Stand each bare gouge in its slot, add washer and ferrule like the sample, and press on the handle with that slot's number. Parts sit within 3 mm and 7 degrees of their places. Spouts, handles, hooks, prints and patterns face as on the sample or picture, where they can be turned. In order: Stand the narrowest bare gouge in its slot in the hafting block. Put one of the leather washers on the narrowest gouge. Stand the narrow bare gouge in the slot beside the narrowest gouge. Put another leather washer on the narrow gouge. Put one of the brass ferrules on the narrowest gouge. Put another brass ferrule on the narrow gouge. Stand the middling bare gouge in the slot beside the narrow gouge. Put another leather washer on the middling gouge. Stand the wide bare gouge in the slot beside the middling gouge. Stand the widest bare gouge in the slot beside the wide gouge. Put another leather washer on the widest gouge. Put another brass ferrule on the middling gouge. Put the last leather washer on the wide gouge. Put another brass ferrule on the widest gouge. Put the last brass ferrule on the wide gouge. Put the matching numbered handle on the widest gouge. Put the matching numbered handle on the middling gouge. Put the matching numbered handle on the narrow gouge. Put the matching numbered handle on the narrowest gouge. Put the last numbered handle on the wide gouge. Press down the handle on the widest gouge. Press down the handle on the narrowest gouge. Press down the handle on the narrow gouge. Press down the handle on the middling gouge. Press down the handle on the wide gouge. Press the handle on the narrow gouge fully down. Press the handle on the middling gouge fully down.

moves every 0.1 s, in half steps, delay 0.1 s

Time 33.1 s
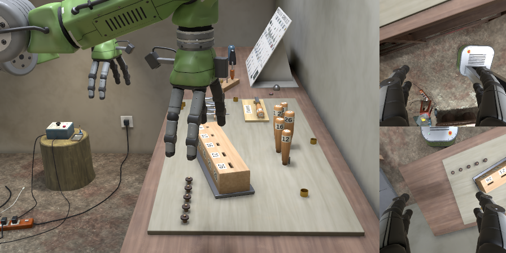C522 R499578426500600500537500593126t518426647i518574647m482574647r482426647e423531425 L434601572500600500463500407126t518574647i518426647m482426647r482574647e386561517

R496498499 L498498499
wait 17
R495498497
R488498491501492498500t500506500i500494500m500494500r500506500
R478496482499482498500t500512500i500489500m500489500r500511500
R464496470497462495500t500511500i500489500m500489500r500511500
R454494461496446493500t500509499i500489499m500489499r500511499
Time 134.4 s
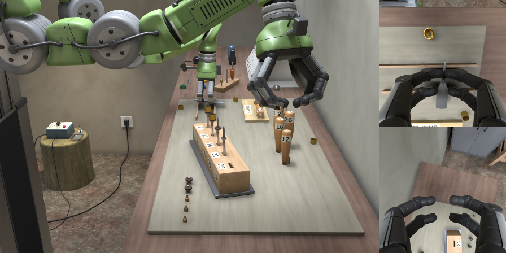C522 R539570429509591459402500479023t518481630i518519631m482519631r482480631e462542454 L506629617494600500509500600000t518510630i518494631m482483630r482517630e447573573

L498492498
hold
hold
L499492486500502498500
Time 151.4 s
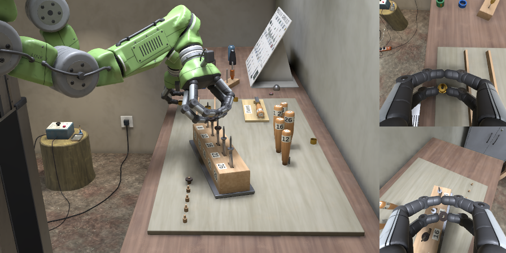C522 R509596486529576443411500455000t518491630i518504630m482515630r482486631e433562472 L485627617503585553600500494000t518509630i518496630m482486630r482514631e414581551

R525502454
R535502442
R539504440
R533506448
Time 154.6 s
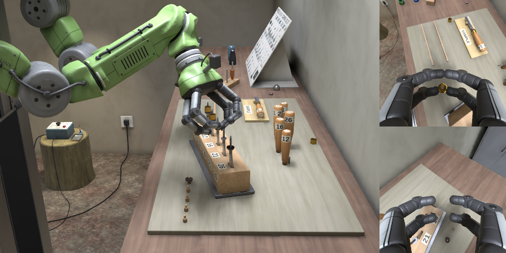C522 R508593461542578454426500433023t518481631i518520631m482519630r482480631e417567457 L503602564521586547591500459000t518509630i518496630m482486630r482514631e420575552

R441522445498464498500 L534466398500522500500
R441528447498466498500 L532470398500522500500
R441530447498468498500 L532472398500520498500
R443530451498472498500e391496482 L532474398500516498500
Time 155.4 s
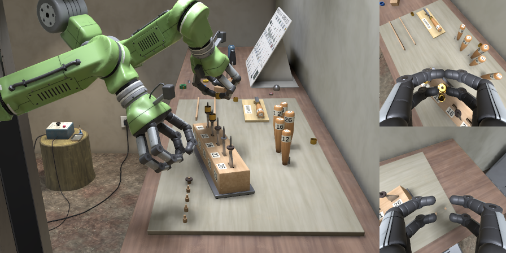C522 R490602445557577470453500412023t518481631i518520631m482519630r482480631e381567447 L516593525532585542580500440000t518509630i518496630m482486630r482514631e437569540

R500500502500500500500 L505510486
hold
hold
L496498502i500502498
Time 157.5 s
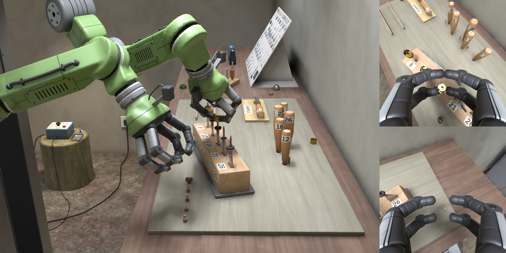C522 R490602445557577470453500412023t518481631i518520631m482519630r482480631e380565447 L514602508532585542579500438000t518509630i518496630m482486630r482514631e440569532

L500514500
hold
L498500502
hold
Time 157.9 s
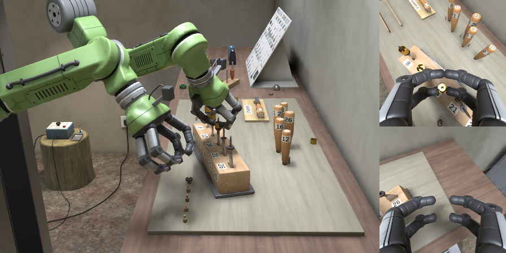C522 R490602445557577470453500412023t518481631i518520631m482519630r482480631e380565447 L514605507533585541579500438000t518509630i518496630m482486630r482514631e439570533

hold
hold
hold
L500500504
Li500503499
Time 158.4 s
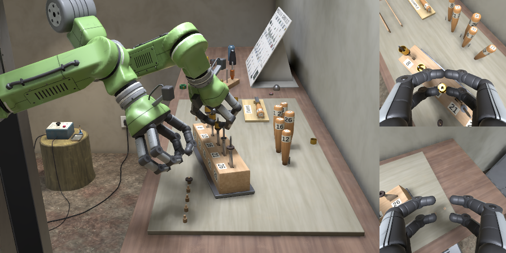C522 R490602445557577470453500412023t518481631i518520631m482519630r482480631e380565447 L514605507533585541579500438000t518509630i518496630m482486630r482514631e439571533

hold
hold
hold
hold
hold
hold
hold
hold
hold
hold
hold
hold
hold
hold
Li500502498
hold
hold
Li500502499
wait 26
Li500503499
hold
hold
hold
hold
hold
hold
hold
hold
Li500502498
L498498502t500502500i500497499m500501499r500498499
Lt500508501i500489501m500498500r500503500
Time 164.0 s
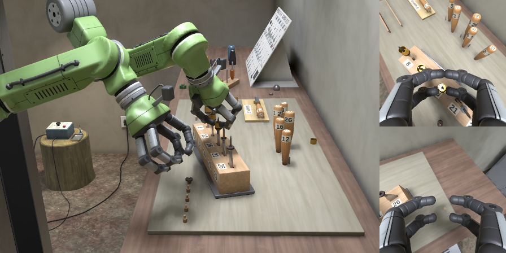C522 R490602445557577470453500412023t518481631i518520631m482519630r482480631e380565447 L514605508532585541579500438000t518509630i518496630m482486630r482514631e439571533

L498496502t500512502i500484501m500495500r500505500
L498488500t500509500i500486501m500495500r500506500
L498476500t500505500
R498504508504506500500e508510498 L498464504500498500500t500501499r500502500
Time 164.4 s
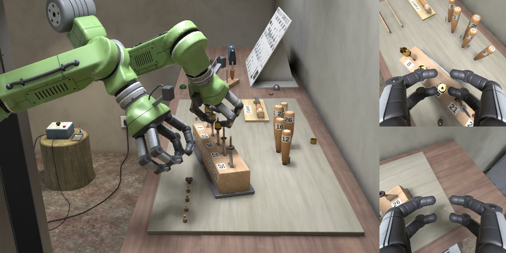C522 R490602445557577470453500412023t518481631i518520631m482519630r482480631e380565447 L514603508533585541579500438024t518520631i518481631m482481630r482519631e440570533

R497508518512516501500e522520495 L501456512500496500500
R500514530522532505500e540524498 L504458536498494500500
R500520540530546506500 L508466564496490500500t500499500i500501500
R501522544535556508500 L511482589494484500500
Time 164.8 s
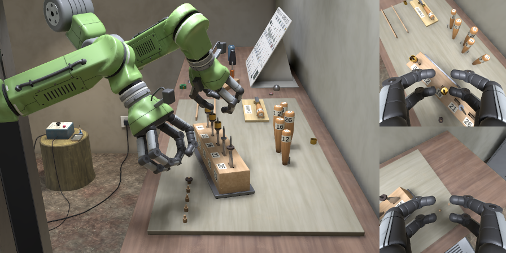C522 R490605450549582470436511424023t518481631i518520631m482519630r482480631e387569446 L515594514531586541581499442025t518520630i518480631m482480630r482520631e440567535

R500520542535564508500 L514496605494480500500
R500518540535568510500 L515506611494476500500
R500518538533570510500 L514512609494474502500
R500516534527570510500 L514516605494474502500
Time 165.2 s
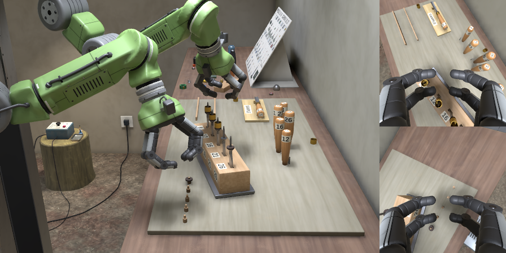C522 R490610458530592473408520466023t518481631i518520631m482519630r482480631e401572450 L518595536523588541590497456023t518520630i518480631m482480630r482520631e439568542

R500516532523572511500 L514518603494472500500
R500518532521574513500 L512520601494470500500
R502518534517574513500 L512520599494470500500
R502518534513574513500 L514522597496470500500
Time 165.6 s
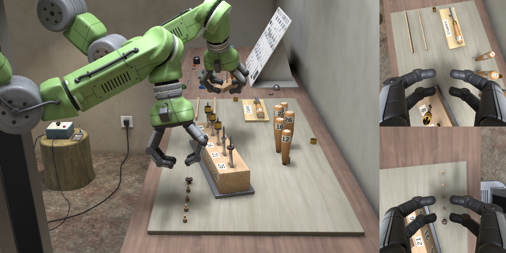C522 R490614465508597477403513520023t518481631i518520631m482519630r482480631e414572455 L521600557514590540597496475023t518520630i518480631m482480630r482520631e442570548

R500518534509574514500 L514524597496470500500
R500518534505576514500 L514524597496470500500
R500520538501574516500 L512522597498468500500
R500522540499568516500 L512524595498468502500
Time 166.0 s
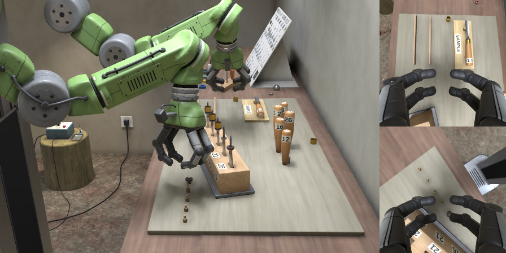C522 R489618473487597481427503568023t518481631i518520631m482519630r482480631e426570459 L524605578504592539600497497023t518520630i518480631m482480630r482520631e448570553

R498522540497562514500 L512524597498470502500
R498518532497544510500 L514526597500472500500
R497512524496528506500 L514526597500472500500
R497506512 L512526597502472500500
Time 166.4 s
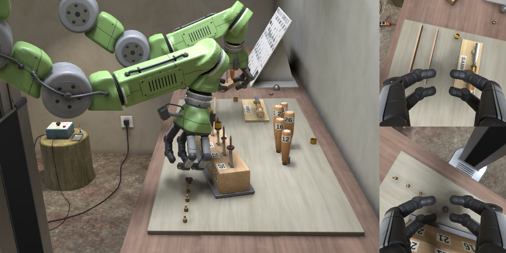C522 R489622480473595485453500588023t518481631i518520631m482519630r482480631e434568462 L527611598494592538598499519023t518520630i518480631m482480630r482520631e456568560

R498502502500504500500e504470502 L512526599502472502500e525494523
L512528601502474502500
L516528601502476502500
L516528599502480500500
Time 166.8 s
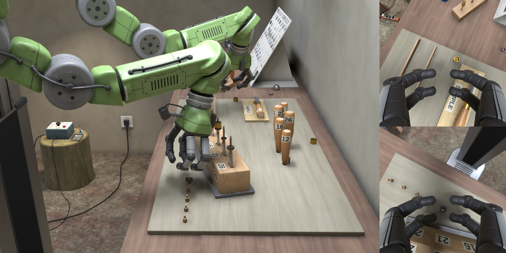C522 R489623480473595486455500589023t518481631i518520631m482519630r482480631e434564462 L530617620484592537593501538023t518520630i518481631m482480630r482520631e467564570

L513526589502486498500
L508518566502490498500
L504510540
L501502516
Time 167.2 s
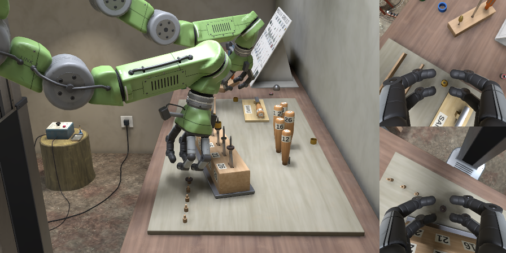C522 R489623480473595486455500589023t518481631i518520631m482519630r482480631e434564462 L532622635481592535589501545023t518520630i518481631m482480630r482520631e474557579

L500498504502500500500
hold
hold
hold
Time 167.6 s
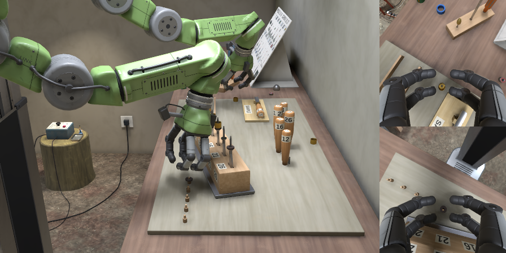C522 R489623480473595486455500589023t518481631i518520631m482519630r482480631e434564462 L532622635481591536589500545023t518520630i518481631m482480630r482520631e474556580

hold
L496496496
L496494494
hold
hold
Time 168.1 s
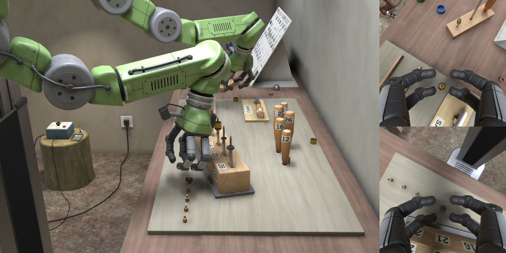C522 R489623480473595486455500589023t518481631i518520631m482519630r482480631e434564462 L532622635481591536589500545023t518520630i518481631m482480630r482520631e474556579

hold
L498498498
R496506498 L498504498
R496518498e500504500 L498516496
R494528496e500504500 L498528494
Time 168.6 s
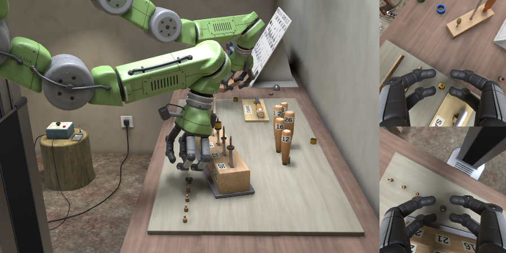C522 R489624480473595486455500589023t518481631i518520631m482519630r482480631e434564462 L532623635481591536589500545023t518520630i518481631m482480630r482520631e474556579

R494536496e500512500 L500534492e504500500
R496536496 L500532494e508492502
R498528498 L498526496
R498516498t500505500i500495500m500495500r500505500 L498516498500500498500t500495500i500505500m500505500r500495500
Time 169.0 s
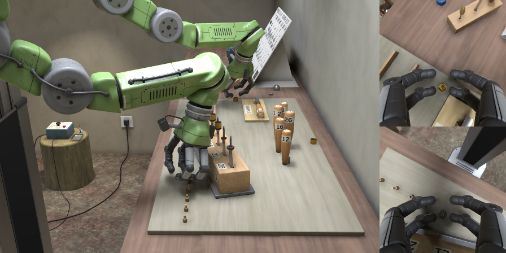C522 R489631480472595486455500589023t518481631i518520631m482519630r482480631e433567462 L532630634481591536589501545023t518520630i518481631m482480630r482520631e476556580

R498508498 L498508498
R498502498i500495500r500505500 Li500505500r500495500
Rt500503500i500495500m500495500r500505500 Lt500497500i500505500m500505500r500495500
Ri500495500m500500501r500500499 Li500505500m500505500r500495500
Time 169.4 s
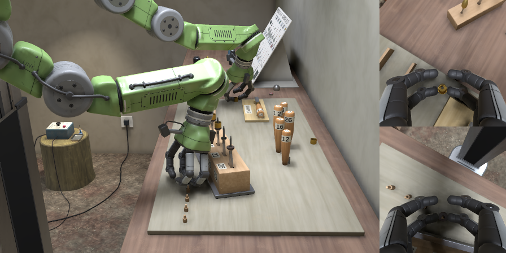C522 R489632480473595486455500589014t518485631i518515631m482516631r482485631e433568462 L532632634482591536589500546014t518515630i518485631m482485631r482515631e476556580

Rt500503500i500495500m500501500r500500499 Lt500497500i500505500m500499500r500500499
Rt500503500i500495500 Lt500497500i500505499m500499499
Rt500504500i500495500m500500499 Lt500496500i500505500m500499499
Rt500504500i500495500 Lt500496500i500505500
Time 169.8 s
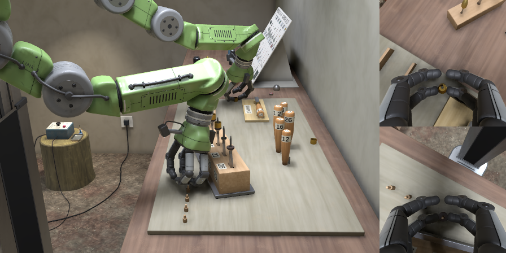C522 R489632480473595486455500589005t518489631i518509631m482516631r482485630e433568462 L532632634482591536589500545005t518512631i518491631m482484631r482515631e476556580

Rt500504500i500495500 Lt500496500i500504500
Rt500503500 Lt500496500
Rt500504500 Lt500496500
Rt500500499i500497498m500498499r500501500 Lt500498500i500501499
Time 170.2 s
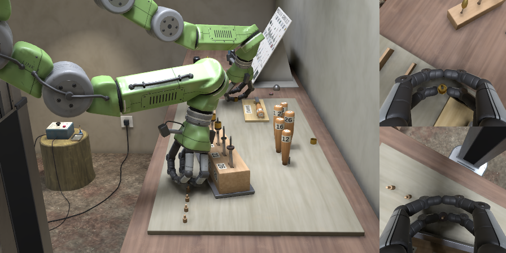C522 R489632480473595486455500589000t518492631i518506632m482516631r482485630e433568462 L532632634482591536589500545000t518507631i518494631m482484631r482515630e475556580

Rt500500498i500496497m500496499r500503499 Lt500500499i500504498m500504499r500497499
R498498498t500500498 L498494498t500500498
R498492498t500502499i500495498m500496499r500504499 L498486498t500499498i500505497r500496499
R498488498i500496498 L496480498m500503499
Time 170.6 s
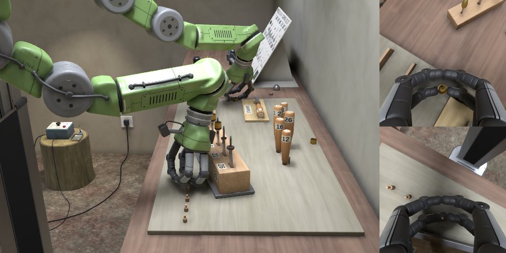C522 R489632480473595486455500589000t518492630i518505631m482515630r482485630e433568462 L532632634482591536589500545000t518508631i518495631m482485630r482515630e475556580

R498486498 L496478498i500504498
R496486498t500502499 L496480500
R498486498
R498490498 L498496498
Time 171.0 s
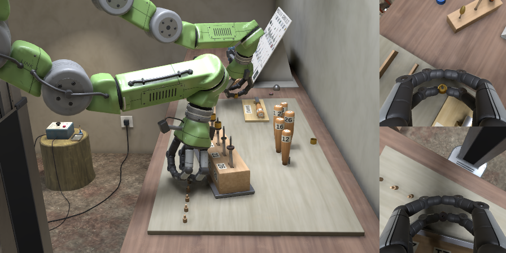C522 R488629480473595486455500589000t518492631i518504631m482515631r482486630e433566462 L532628634482591536589500545000t518508630i518495631m482486631r482514630e474557579

hold
hold
hold
R498486498502494500500i500497498 Lt500499499i500503498
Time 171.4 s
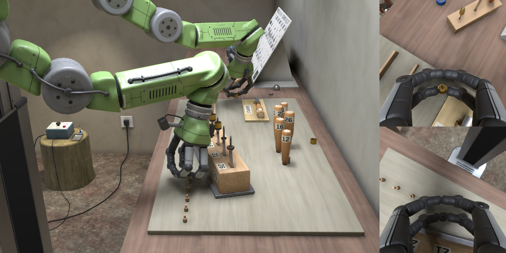C522 R489629480473595486455500589000t518492631i518504631m482515631r482486630e433566462 L532628634482591536589500545000t518508630i518495631m482486631r482514630e475556579

R500470498504484498500
R506450498506468496500t500501499
R514434495506450496500
R526430492506438494500
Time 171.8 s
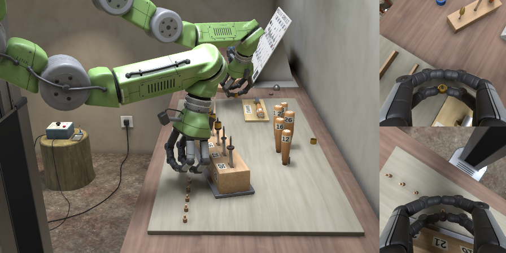C522 R489623480476596485445499583000t518492631i518504631m482515631r482486630e432563462 L532628634482591536589500545000t518508630i518496630m482486631r482514630e475556579

R533434490506430494500
R537442490504424496500
R539446490502422496500
R543452489500424496500
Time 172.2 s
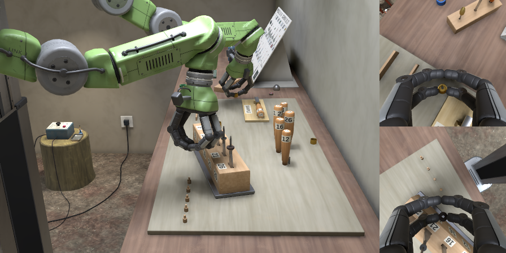C522 R498608478490597480409499541000t518492631i518504631m482515631r482486630e432554462 L532628634482591536589500545000t518508630i518496630m482486631r482514630e475556579

R547454487496424496500
R553458487494424496500
R557460487492426498500i500498498e522488507 Li500502498
R559470484490436499500t500501499e529492508 Lt500499499
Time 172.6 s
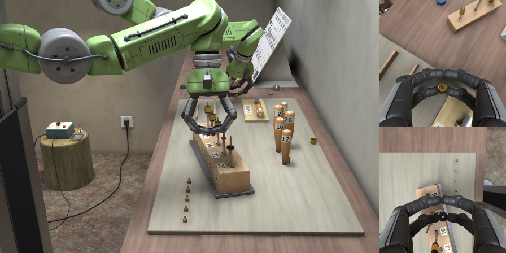C522 R509599476504597475401501488000t518492630i518504631m482515631r482486630e435550463 L532628634482591536589500545000t518508630i518496630m482486631r482514630e475557579

R555480485490450499500e528494506
R539498488494466498500e518500505
R520510493496480498500e508508502 Le502498500
R506510496498490498500
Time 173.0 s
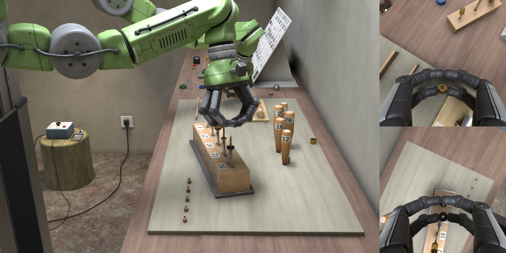C522 R519597473513595473410500457000t518491630i518504630m482515631r482486630e439550464 L532628634482591536589500545000t518508630i518495630m482486631r482514630e474557579

hold
hold
hold
hold
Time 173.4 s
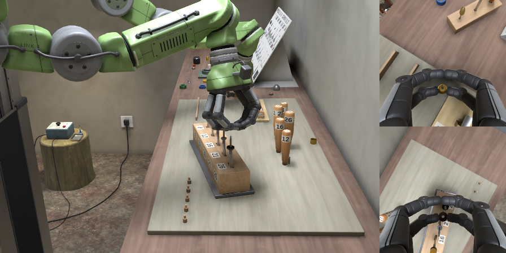C522 R520598473514595472411500455000t518491630i518504630m482515631r482486630e439550464 L532628634482591536589500545000t518508630i518495630m482486631r482514630e474557579

R495500512
R490500529
R483502549
R481504557
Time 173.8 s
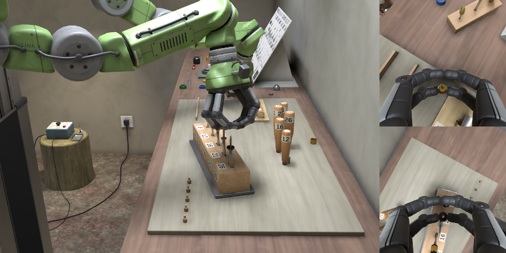C522 R519598477514595472411500455000t518491630i518504630m482515631r482486630e439550466 L532628634482591536589500545000t518508630i518495630m482486631r482514630e474557579

R485510545
R491514523
R496516506
R498516500
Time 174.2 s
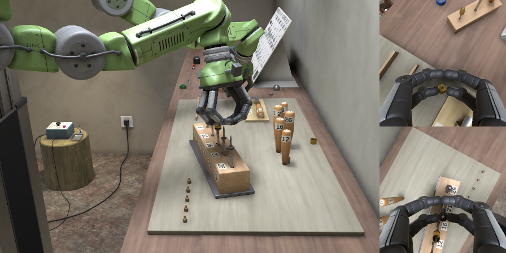C522 R517600485514595472411500455000t518491630i518504630m482515631r482486630e439551468 L532628634482591536589500545000t518508630i518495630m482486631r482514630e474557579

R498518498
R498518496
R496522498
R496524498
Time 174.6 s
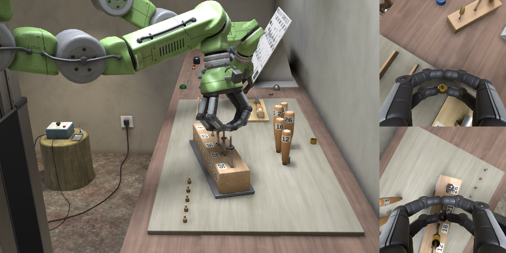C522 R517604485514595472411500455000t518491630i518504630m482515631r482486630e439553468 L532628634482591536589500545000t518508630i518495630m482486631r482514630e474557579

R498522498
R500518498
R498512498
hold
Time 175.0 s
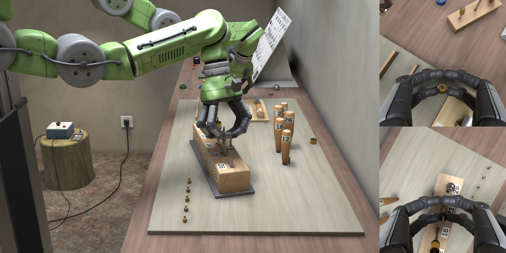C522 R517609485514595472411500455000t518491630i518504630m482515631r482486630e439555468 L532628634482591536589500545000t518508630i518495630m482486631r482514630e474557579

hold
hold
R498498498 L498482496500502500500
Rt500498500i500502499m500499499r500501499 L497464490498506500500
